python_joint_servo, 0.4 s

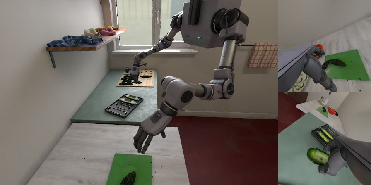R joints -23 52 104 79 -50 -53, 334 -424 99, -1 0 -100, 64 77 0, 26, tips 14 18 124, 23 73 126, 5 45 63, -12 42 56, -28 39 51. L joints 23 24 88 24 -74 -1, 592 424 239, 0 0 -100, -100 0 0, 96, tips 15 12 123, 26 -105 124, 5 -106 125, -16 -106 122, -40 -102 103. Torso joints 585. Base. Camera 777 797 674, -32 -82 -47, -93 37 -3
right.servo_j([-0.406, 0.908, 1.811, 1.370, -0.864, -0.929])
right.gripper.move(0.026)
right.move_thumb(0.014, 0.018, 0.124)
right.move_index(0.023, 0.073, 0.126)
right.move_middle(0.005, 0.045, 0.063)
right.move_ring(-0.012, 0.042, 0.056)
right.move_little(-0.028, 0.039, 0.051)
left.servo_j([0.400, 0.412, 1.539, 0.414, -1.295, -0.014])
left.gripper.move(0.096)
left.move_thumb(0.015, 0.012, 0.123)
left.move_index(0.026, -0.105, 0.124)
left.move_middle(0.005, -0.106, 0.125)
left.move_ring(-0.016, -0.106, 0.122)
left.move_little(-0.040, -0.102, 0.103)
torso.move(0.585)
base.move(0.000, 0.000, 0.000)

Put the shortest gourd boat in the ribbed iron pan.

right.servo_j([-0.102, 0.464, 1.788, 0.894, -1.171, -0.759])
right.gripper.move(0.010)
right.move_thumb(0.016, 0.033, 0.122)
right.move_index(0.022, 0.057, 0.122)
right.move_little(-0.027, 0.039, 0.051)
left.servo_j([0.399, 0.411, 1.539, 0.415, -1.295, -0.014])
